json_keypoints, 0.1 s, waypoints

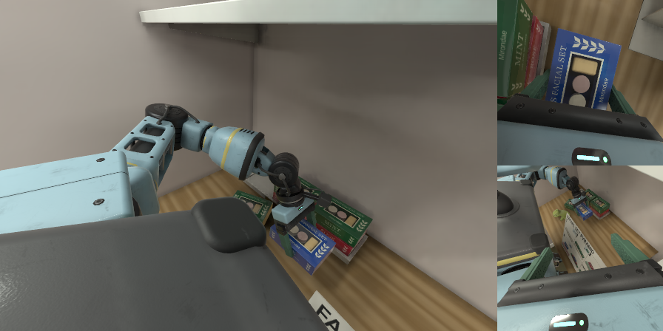R 247 -234 490, 22 78 -58, 96 -26 1, 110. L 408 259 85, 7 -42 -90, -98 -18 1, 96. Base. Head 59 37. Camera 132 75 559, 41 69 -60, 86 -51 0
{"right": {"points": [220.4, -327.8, 559.6, 184.2, -216.5, 489.4, 309.5, -250.9, 490.6]}, "left": {"points": [399.7, 310.2, 193.8, 351.5, 249.0, 85.8, 465.1, 270.0, 84.9]}, "base": [0.0, 0.0, 0.000], "head": [1.037, 0.640]}

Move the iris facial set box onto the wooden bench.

{"right": {"points": [220.4, -328.4, 559.0, 183.9, -216.8, 489.5, 309.3, -251.1, 490.1]}, "left": {"points": [400.3, 311.9, 153.6, 357.2, 251.0, 46.3, 459.2, 268.9, 45.1]}, "base": [-0.3, 0.0, 0.000], "head": [1.036, 0.631]}
